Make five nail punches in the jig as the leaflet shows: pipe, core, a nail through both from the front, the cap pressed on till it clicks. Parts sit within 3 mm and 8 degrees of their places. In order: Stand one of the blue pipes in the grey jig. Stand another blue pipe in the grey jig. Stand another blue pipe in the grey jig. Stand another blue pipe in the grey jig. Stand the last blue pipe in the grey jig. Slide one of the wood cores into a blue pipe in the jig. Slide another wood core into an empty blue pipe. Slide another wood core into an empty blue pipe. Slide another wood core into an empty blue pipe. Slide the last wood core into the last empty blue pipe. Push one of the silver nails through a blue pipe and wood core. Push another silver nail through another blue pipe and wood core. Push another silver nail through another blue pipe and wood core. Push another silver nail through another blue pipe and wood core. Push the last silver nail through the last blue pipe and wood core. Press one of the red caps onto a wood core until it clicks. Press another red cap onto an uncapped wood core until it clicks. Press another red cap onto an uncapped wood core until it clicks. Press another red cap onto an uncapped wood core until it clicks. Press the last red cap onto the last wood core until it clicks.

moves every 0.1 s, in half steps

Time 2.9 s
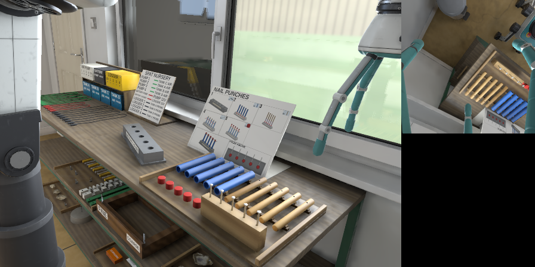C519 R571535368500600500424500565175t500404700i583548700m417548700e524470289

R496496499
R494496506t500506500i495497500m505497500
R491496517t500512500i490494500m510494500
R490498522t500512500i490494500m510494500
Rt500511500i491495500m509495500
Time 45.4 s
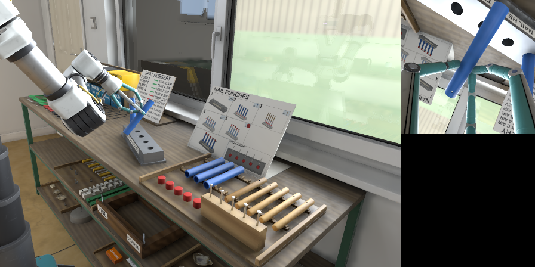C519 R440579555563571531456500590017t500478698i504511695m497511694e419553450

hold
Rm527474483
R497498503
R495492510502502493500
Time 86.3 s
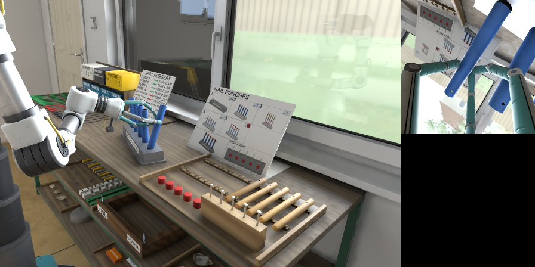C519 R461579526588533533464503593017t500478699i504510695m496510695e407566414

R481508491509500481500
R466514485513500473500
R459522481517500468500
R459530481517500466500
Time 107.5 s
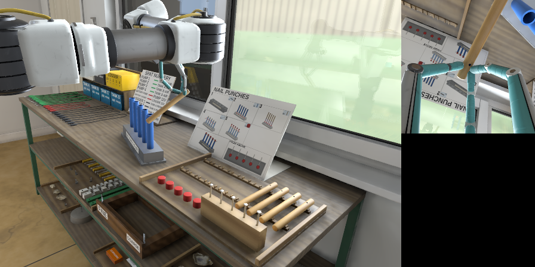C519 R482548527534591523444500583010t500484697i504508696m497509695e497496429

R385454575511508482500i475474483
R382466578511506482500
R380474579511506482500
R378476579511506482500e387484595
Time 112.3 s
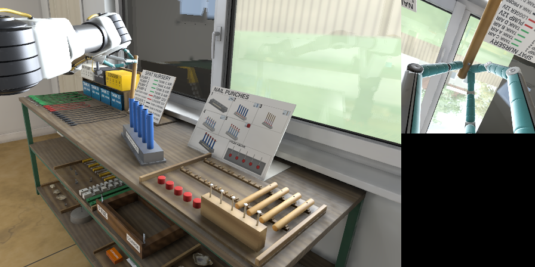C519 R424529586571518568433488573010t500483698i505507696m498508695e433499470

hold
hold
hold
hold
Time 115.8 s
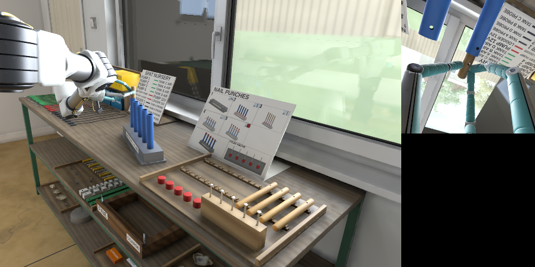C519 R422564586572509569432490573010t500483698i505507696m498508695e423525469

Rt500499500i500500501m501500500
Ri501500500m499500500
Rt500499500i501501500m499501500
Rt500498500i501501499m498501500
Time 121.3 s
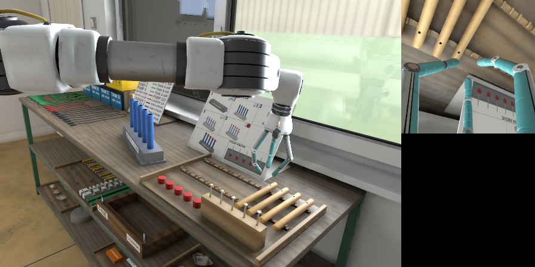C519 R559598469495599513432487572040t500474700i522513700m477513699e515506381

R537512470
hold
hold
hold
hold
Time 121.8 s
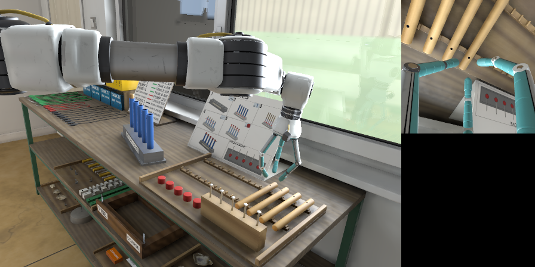C519 R564600465492599509432488572040t500474700i522513700m477513699e514506386

hold
hold
hold
R495496497
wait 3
R494520500t500504499i496498499m503498499
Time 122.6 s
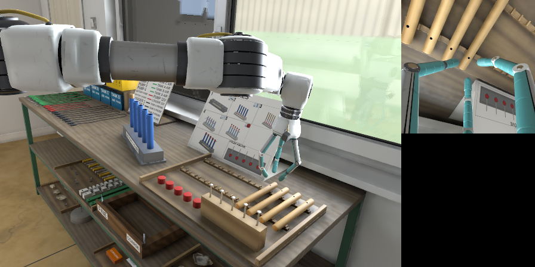C519 R563600465492599509432488572040t500474700i522513700m477513699e514506385

R492542502t500508498i491494497m509495498
R490556503t500501500i499499500m501500500
R492554502m498501501
R492534500
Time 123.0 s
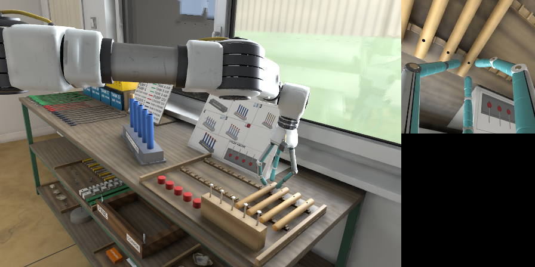C519 R563609466492599509432488572034t500476700i520511699m480512699e514508388

R494516500
Ri501501500
hold
hold
Rt500503500i497498500m502499500
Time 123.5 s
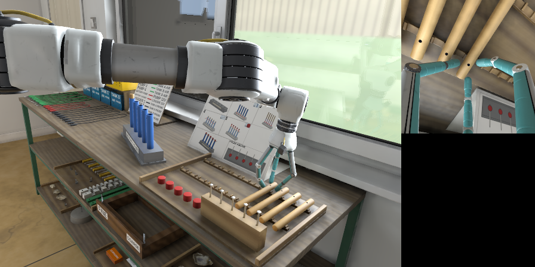C519 R562611466492599509432488572036t500476700i521512700m479512699e514509389

Rt500509500i492495500m507496500
Rt500503499i496498499m504498499
Rt500513496i484491494m517491494
Rt500524490i471483486m529483486
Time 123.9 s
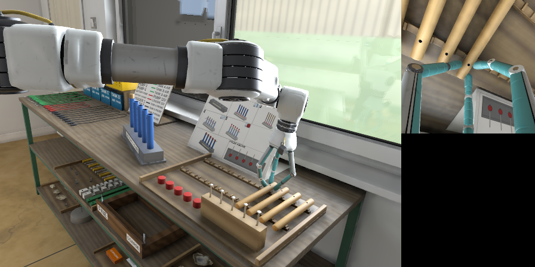C519 R562611466492599509432488572017t500482699i510508697m490508697e514509389

Rt500532486i464478480m536478480
R497492497i473479484m527479484
R495472497t500530488i473477484m527477484
R492446502t500529489i473476483m527476483
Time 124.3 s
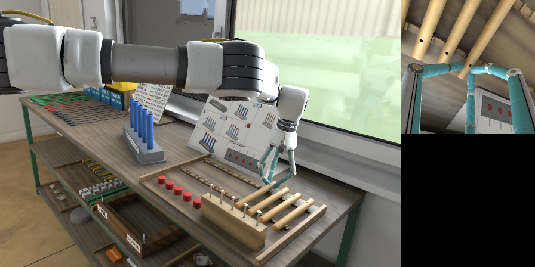C519 R562609466492599509432488572011t500485697i503509696m496509696e514509388

R475420514503502495500m528476483
R455404531505504490500i473477483m527477483
R432400546508504485500
R416406561511504482500
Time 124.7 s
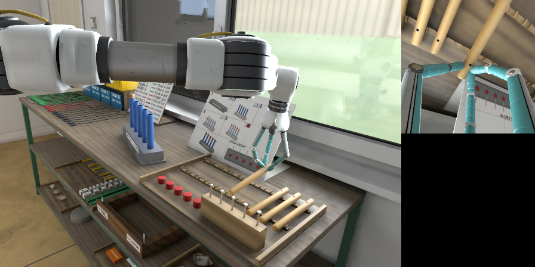C519 R556595471498599512432489573011t500485697i503509696m496509696e515506382

R406412569513504479500t500529489
R403418572514506479500
R401418574514506479500e502488506
R401420574514506479500e501486516
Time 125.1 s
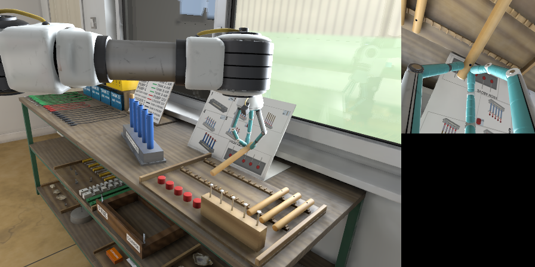C519 R542581484511598520434492574011t500485697i503509696m496509696e515505379

R401420574514504479500e499484530
R401420574514504479500e497484539
R401420574514506479500
R399420575514506479500
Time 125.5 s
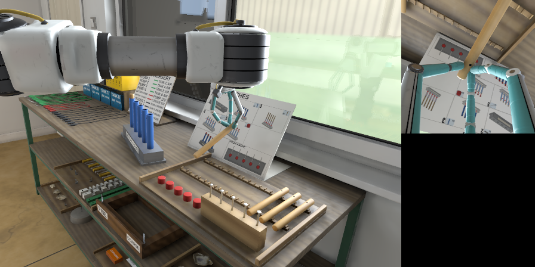C519 R527568497523594527435494576011t500485697i503509696m496509696e514502384

R401422574514506479500
R401422574514504479500
R401422574514504479500e482474577
R401422574514504479500e477468582
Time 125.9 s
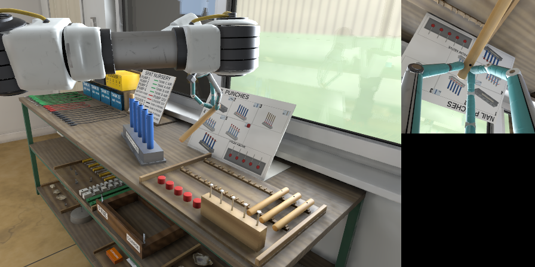C519 R512556510535588533437496577011t500485697i503509696m496509696e512498396

R401420574516504478500
R401422574516506478500
R401420574516506478500
R401422574514506479500
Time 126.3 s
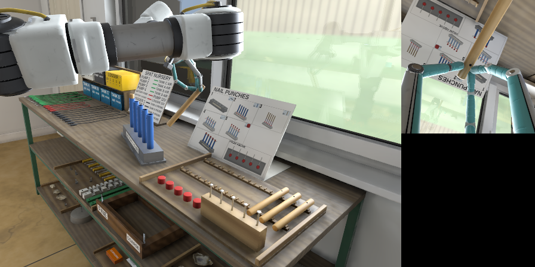C519 R497543523546580539439497579011t500485697i503509696m496509696e507493411

R401424574514504479500e443462599
R402428576516504478500
R396436578518504476500
R393448581518506476500
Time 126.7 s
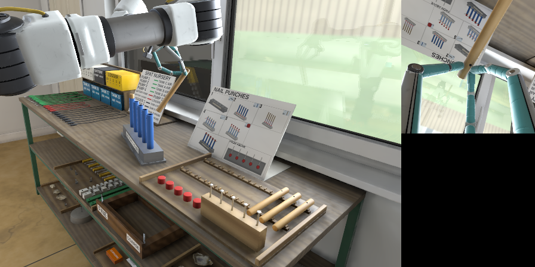C519 R482531536557569544440498580011t500485697i503509696m496509696e496487428

R388462585518506476500
R387472587520506475500e396488605
R387476587519504473500
R387480587519504473500
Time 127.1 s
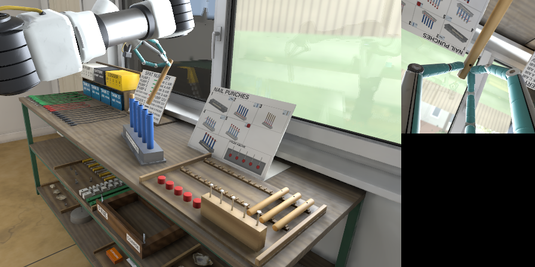C519 R465526551567556548443498582011t500485697i503509696m496509696e480484446

R387482589519504473500
R387486589520504475500e366514583
R392488585520504475500e363518573
R400492577518502478500e369522559
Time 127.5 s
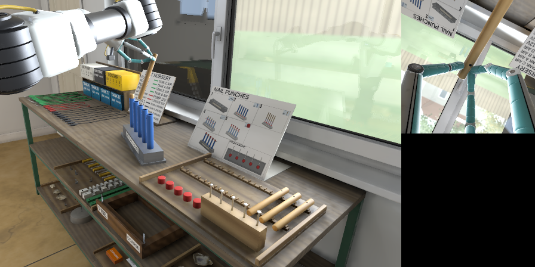C519 R448523566576541551445497584011t500485697i503509696m496509696e458486460

R421504558513502481500e393526545
R445512540510500486500
R471510521
hold
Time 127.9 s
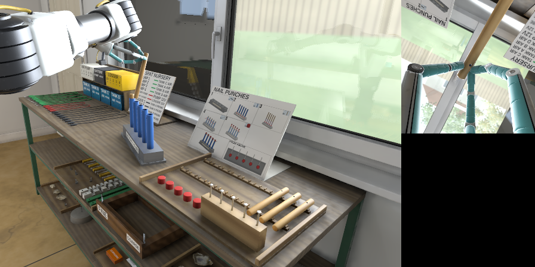C519 R439524573579533552446497584011t500485697i503509696m496509696e443489466

R494502500
R498498499
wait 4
R499498496
hold
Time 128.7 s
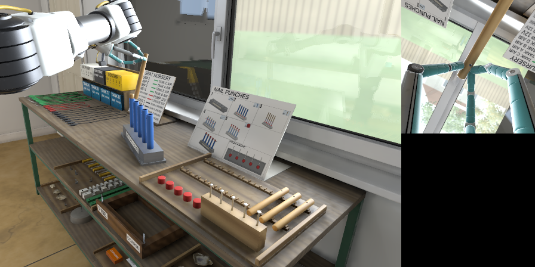C519 R439525573579532553445497584011t500485697i503509696m496509696e443490467

hold
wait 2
R497500497501498502500
R496502495503494503500
R498504494503490503500
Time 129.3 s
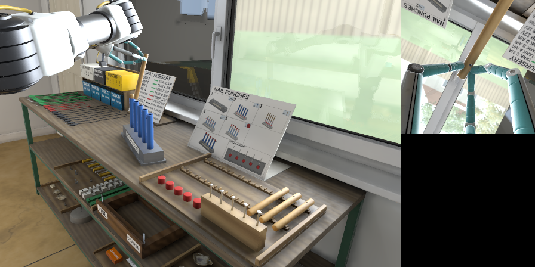C519 R439525573578533554444496583011t500485697i503509696m496509696e444490466

R498506492503490503500
R498508494
R497510497
R498510499
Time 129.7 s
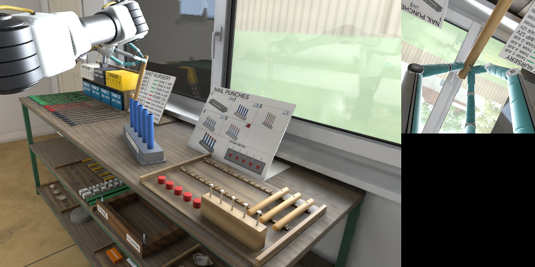C519 R439527573575533557441494580011t500485697i503509696m496509696e447490465

R498510499
R502508499
R502504499
R502502499503500497500
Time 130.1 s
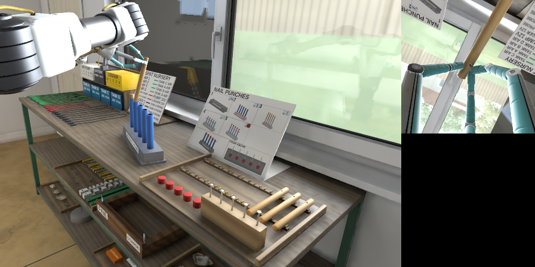C519 R439529573575533557441494580011t500485697i503509696m496509696e448491465

R494500495506500492500
R478502488509500483500
R460502479513498475500
R446510473514498471500
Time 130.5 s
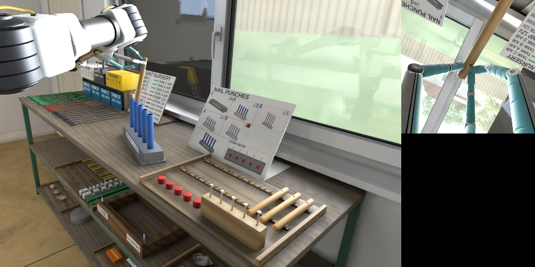C519 R437529572577525559440495580011t500485697i503509696m496509696e446493466

R445514471515500468500e454522514
R458512479
hold
R490498495503500495500
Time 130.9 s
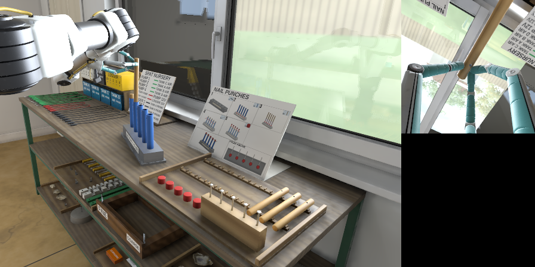C519 R430530569579510560440498580011t500485697i503509696m496509696e440495468

hold
hold
hold
R492516494503500495500
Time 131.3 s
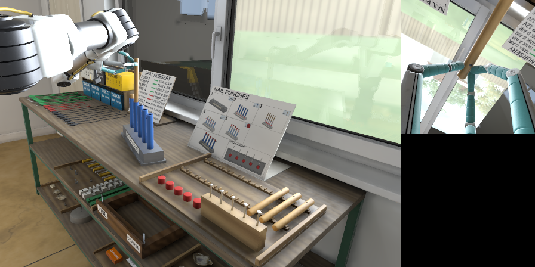C519 R430530568579509560439498580011t500485697i503509696m496509696e440495468

R487536491504500493500
R487566491
R491584497
R496600499e475566508
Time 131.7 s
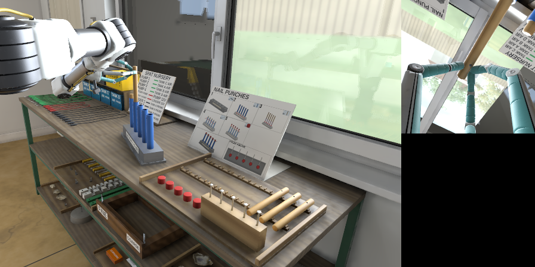C519 R429541568579506560440499580011t500485697i503509696m496509696e437502469

R501608502e475570506
R504606505e477566501
R506596506
R506576506
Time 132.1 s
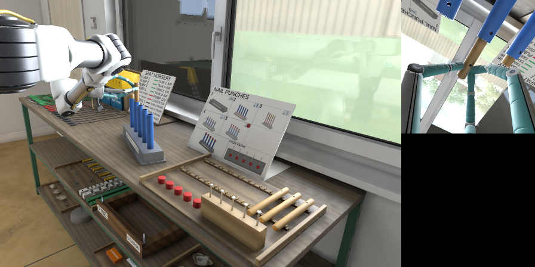C519 R430556569580506560440499580011t500485697i503509696m496509696e434513469

R504558505
R501536502
hold
hold
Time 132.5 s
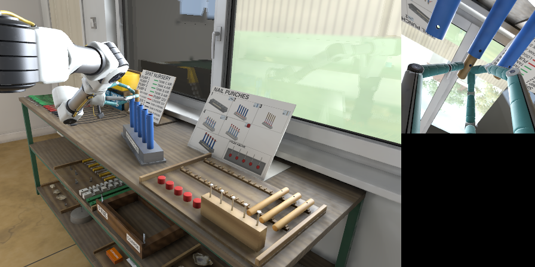C519 R430564569579506560440499580011t500485697i503509696m496509696e432518469

hold
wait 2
Rt500515495i486488493m514488493
Rt500501500i500500501m500500501
Rt500499500i501500500m499500500
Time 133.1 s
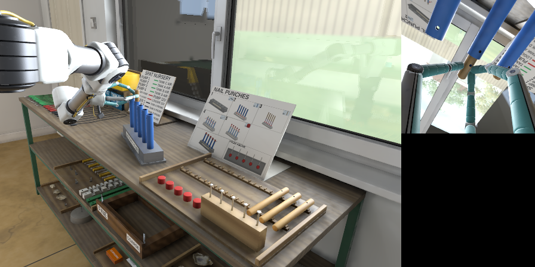C519 R430564569579506561439499580013t500484697i504510697m495510697e432518469

Rt500498500i501501500m499501500
Rt500498500i501501499m499501499
Rt500498500i502501500m498501500
Rt500491501i512503501m488503501
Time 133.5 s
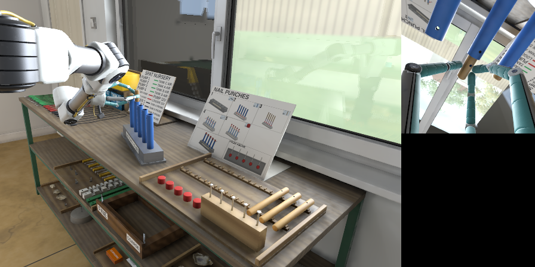C519 R431564570579506560439499580018t500481697i507512697m493512696e432518469

Rt500488502i516503503m483503503
Rt500492502i513502502m487502502
Rt500499501
R494496495t500503500
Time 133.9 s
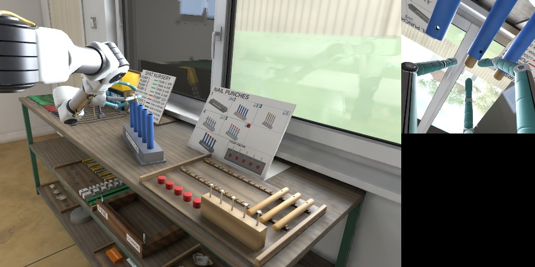C519 R431564570579506560439499580041t500472699i522514699m478514699e432518469

R486496490i501499500
R483496486m499499500
Rm499499501
R492496494
